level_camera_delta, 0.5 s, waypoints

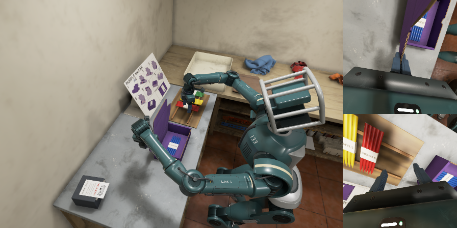R 124 910 1034, -1 100 -1, 29 -1 -96, 70. L -85 857 675, 12 95 30, 94 -2 -33, 2. Base. Camera 1803, 2 69 73, 100 -3 0

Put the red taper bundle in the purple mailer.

R512532604501574500500 L500500500500500500498 B500500500
